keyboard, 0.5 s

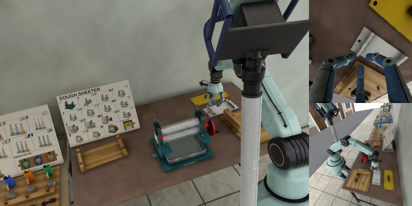R 280 895 1239, -2 100 -5, 92 4 40, 32, tips 0 -24 147, 20 12 147, -21 12 147. Base. Camera 978, -5 57 82, 100 10 0

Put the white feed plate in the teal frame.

> f4 w5 i1 e1 l1
